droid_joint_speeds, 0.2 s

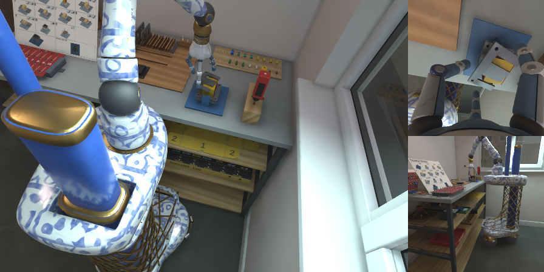R joints -19 32 -48 113 32 49 59, 456 -139 977, 0 0 -100, -27 -96 0, 104, tips 0 -20 147, 70 40 147, -69 40 147. Torso joints 584. Base. Camera -395 -291 1628, 62 6 -78, 22 -97 10

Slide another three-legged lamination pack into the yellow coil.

[0.10, 0.09, 0.09, 0.01, 0.09, -0.09, -0.09, 0.26, 0.000, 0.000, 0.000, 0.000, 0.000, 0.000, 0.000, 0.000, 0.000, 0.000, 0.000, 0.000, 0.00]
